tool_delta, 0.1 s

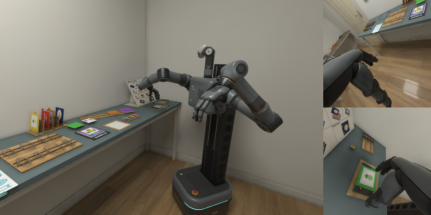R -68 361 1596, 7 100 -1, 68 -4 73, 81, tips 16 1 124, 28 98 125, 6 99 125, -13 40 66. L 203 212 654, 0 100 0, 93 0 36, 96, tips 17 13 122, 29 -106 123, 6 -107 125, -18 -107 121. Base. Camera 1257, 1 27 96, 100 -3 0

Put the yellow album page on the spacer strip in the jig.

R523490465501506509482t500510500i499490500m500489500r500500499 L500500500 B500500500
